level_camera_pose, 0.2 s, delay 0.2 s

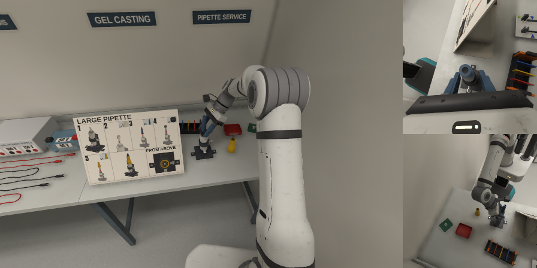R 12 513 585, -52 82 -22, -40 0 92, 45. Camera 670, 0 67 74, 100 0 0
R503628396448582478460500592045

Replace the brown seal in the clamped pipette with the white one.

R503628396447582523538499592045
